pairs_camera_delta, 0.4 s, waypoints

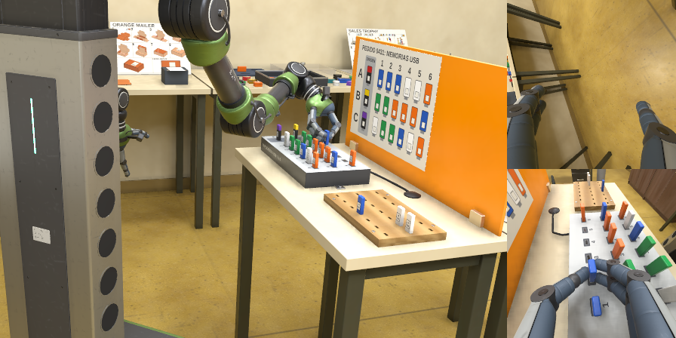R 217 -99 1677, 10 84 -54, -96 -6 -27, 3, tips 0 -10 144, 12 11 146, -12 10 146. L -399 -53 1892, 24 46 86, -30 87 -39, 126, tips 0 75 145, 12 -74 147, -12 -74 147. Base. Camera 1263, 5 -95 -31

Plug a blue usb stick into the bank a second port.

R: position x=-1 y=+15 z=+5 rotation rx=+0.0 ry=-0.2 rz=-0.1 grip=-3 thumb thumb_x=+0 thumb_y=+23 thumb_z=-13 index index_x=+0 index_y=-19 index_z=-10 middle middle_x=+0 middle_y=-20 middle_z=-9 | L: position x=+1 y=+0 z=+0 rotation rx=-0.5 ry=-0.2 rz=+0.4 | base forward=+0 left=+0 turn_left=+0.0
